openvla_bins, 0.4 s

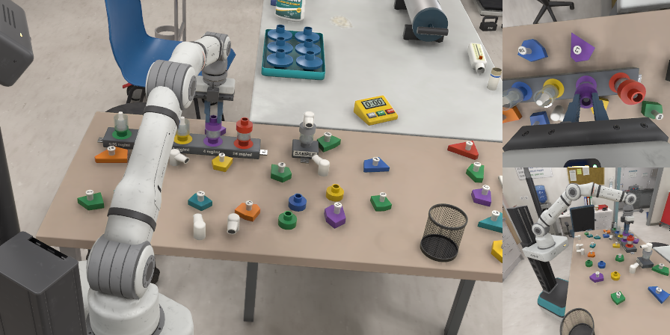R -108 -142 1914, -5 81 58, 100 8 -2, 22. Base. Camera 1109, 5 -81 -58

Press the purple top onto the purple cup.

128 126 127 128 127 129 85 128 128 128
